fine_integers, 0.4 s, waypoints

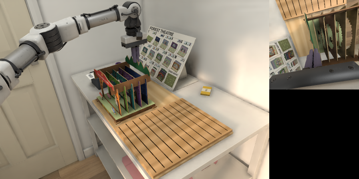R 838 297 224, 0 -1 -100, -100 -1 0, 2. Base. Camera 408 -507 591, 39 77 -50, 86 -50 -9
83837,29724,22442,22332,-22048,104,193,0,0,0

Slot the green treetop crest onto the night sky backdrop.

83877,29727,21916,22259,-22031,223,0,-24,-71,-1
